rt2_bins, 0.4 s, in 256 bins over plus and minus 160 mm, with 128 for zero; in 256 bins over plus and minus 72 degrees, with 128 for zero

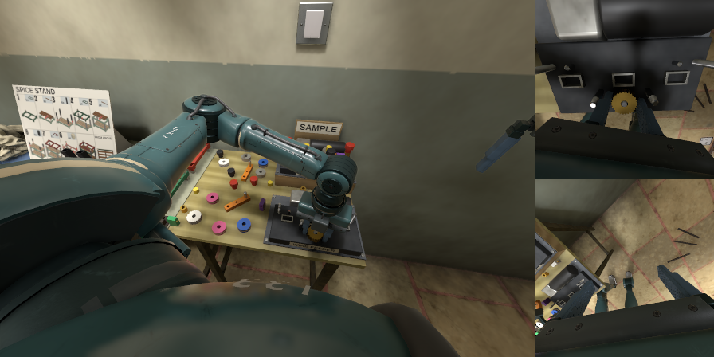R 547 -194 262, 0 0 -100, 0 -100 0, 110. L 367 84 45, 0 0 -100, 19 -98 0, 42. Base. Camera 96 47 478, 59 42 -69, 58 -81 0

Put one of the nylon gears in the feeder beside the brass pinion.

0 128 128 128 128 128 128 0 127 132 156 128 128 124 157 128 128 128
